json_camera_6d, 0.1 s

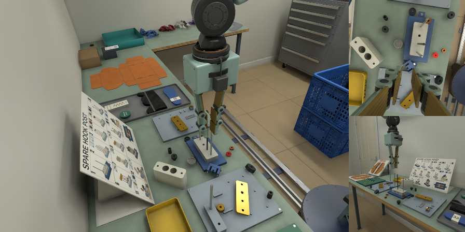R 109 38 658, 9 78 62, 93 -28 23, 22. Base. Camera 647, -8 -79 -61
{"arm": {"position": [0.109, 0.038, 0.658], "rotation": [-0.355, -0.554, 0.753, 0.931, -0.283, 0.231], "gripper": 0.022}, "base": [0.000, 0.000, 0.000]}

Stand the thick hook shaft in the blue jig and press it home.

{"arm": {"position": [0.105, 0.072, 0.617], "rotation": [-0.356, -0.548, 0.757, 0.930, -0.282, 0.234], "gripper": 0.023}, "base": [0.000, 0.000, 0.000]}
